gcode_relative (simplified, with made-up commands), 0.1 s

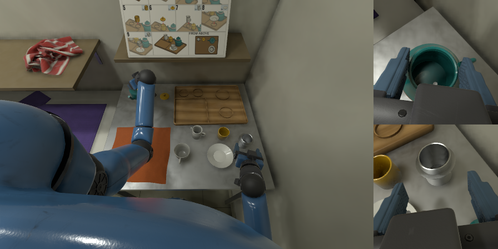R 452 -143 88, 84 1 -54, 1 -100 0, 82. L 626 507 137, 37 66 -65, 87 -49 0, 68. Base. Head 19 57. Camera 97 23 738, 51 18 -84, 32 -95 0

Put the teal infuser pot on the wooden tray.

T2 G91 G1 X0.8 Y-5.9 Z0.7 A0.0 B0.1 C-0.7 S50.0
